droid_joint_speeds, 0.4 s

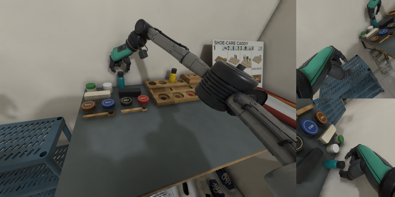R joints 109 15 -73 42 101 -68 -69, 741 -60 111, 43 -4 -90, 8 100 0, 27, tips 15 18 124, 15 75 125, 6 43 74, -10 40 66, -21 39 60. L joints 90 112 -49 132 104 -55 19, 432 328 160, 23 -15 -96, -95 16 -25, 14, tips 15 -26 124, 15 -68 125, 6 -43 74, -10 -40 66, -21 -39 60. Torso joints 158. Base. Head -17 22. Camera 196 -27 324, 77 -27 -58, -29 -96 7

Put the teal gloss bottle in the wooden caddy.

[-0.04, -0.06, 0.01, -0.13, 0.00, 0.02, -0.09, 0.73, 0.000, 0.000, 0.000, 0.000, 0.000, 0.000, 0.000, 0.000, 0.000, 0.000, 0.000, 0.000, 0.000, 0.000, 0.000, 0.00, 0.00, 0.00, 0.00, 0.00, 0.00, 0.00, 0.85, 0.000, 0.000, 0.000, 0.000, 0.000, 0.000, 0.000, 0.000, 0.000, 0.000, 0.000, 0.000, 0.000, 0.000, 0.000, 0.000, 0.000, 0.000, 0.000, 0.00, 0.00]
